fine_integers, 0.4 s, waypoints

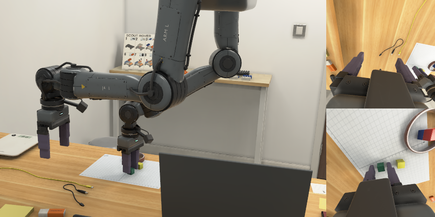R 305 -111 25, 0 0 -100, -24 -97 0, 36. L 434 162 181, 0 0 -100, 0 -100 0, 94. Base. Camera -206 1144 629, 29 -92 -27, -95 -31 2
30534,-11145,2519,-31164,3812,7,3593,43411,16208,18127,-31414,-2,-2,9400,0,0,0

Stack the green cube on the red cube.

30534,-11145,1919,-31160,3831,3,3593,43401,16213,18124,-31416,-1,1,9400,-44,-19,-1
